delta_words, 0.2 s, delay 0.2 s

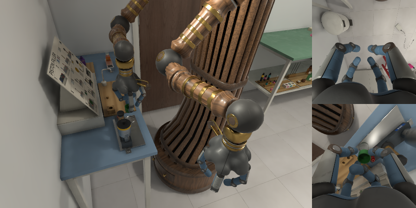R -123 606 732, 0 100 0, -95 0 -32, 0, tips 0 -39 178, 30 1 182, 0 -26 114, -30 1 182. L 216 589 342, 0 100 2, 49 -2 87, 40, tips 0 30 179, 30 0 179, 0 -30 179, -30 0 179. Base. Camera 1514, 1 63 77, 100 -2 0

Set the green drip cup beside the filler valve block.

R right 1 down 17t500500500i497500499m500500500r503500499 L right 0 open 1t500500500i500500500m500500500r500500500 B500500500
